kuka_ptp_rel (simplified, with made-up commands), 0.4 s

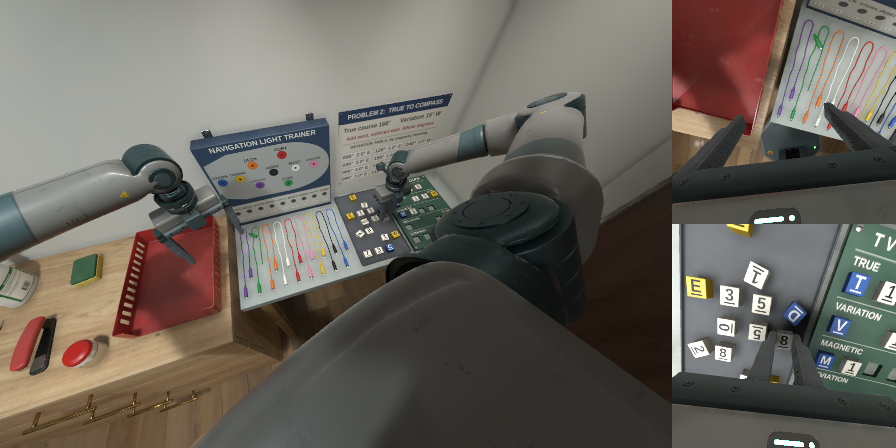R joints 47 84 -87 103 74 -53 43, 387 -579 27, 0 1 -100, -31 -95 -1, 25. L joints 86 14 -95 98 -95 84 -95, 560 -21 222, 0 0 -100, 0 -100 0, 128. Torso joints 855. Base. Camera 109 -52 750, 43 -39 -81, -67 -74 0

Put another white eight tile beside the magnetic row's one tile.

R: PTP_REL {A1 0.99, A2 1.67, A3 1.04, A4 1.89, A5 0.88, A6 -1.90, A7 -0.35}
R: GRIP(0.0)
L: PTP_REL {A1 0.01, A2 0.04, A3 0.00, A4 0.07, A5 -0.01, A6 -0.01, A7 0.04}
